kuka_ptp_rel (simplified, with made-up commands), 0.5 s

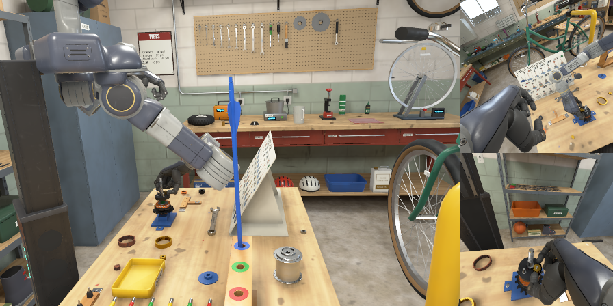R joints 30 48 -90 86 95 -86 -46, 264 -10 959, -49 -17 -86, -35 94 1, 10, tips 18 29 106, 17 65 108, 6 43 73, -10 42 63, -22 40 56. L joints 66 80 -46 119 108 -94 21, 341 166 1269, -18 -20 -96, -76 65 0, 9, tips 18 -30 106, 18 -65 108, 6 -44 74, -10 -41 66, -22 -40 59. Torso joints 712. Base. Camera -221 -1005 1393, 60 76 -26, 78 -63 -3

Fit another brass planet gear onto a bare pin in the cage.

R: PTP_REL {A1 -4.04, A2 4.33, A3 4.02, A4 -0.73, A5 3.86, A6 -2.00, A7 1.86}
R: SET_middle({middle_x 0.1, middle_y -0.2, middle_z 1.5})
R: SET_ring({ring_x 0.0, ring_y -1.0, ring_z 1.5})
R: SET_little({little_x -0.2, little_y 0.0, little_z 1.2})
L: PTP_REL {A1 0.00, A2 -0.01, A3 -0.01, A4 -0.06, A5 -0.01, A6 -0.01, A7 -0.05}
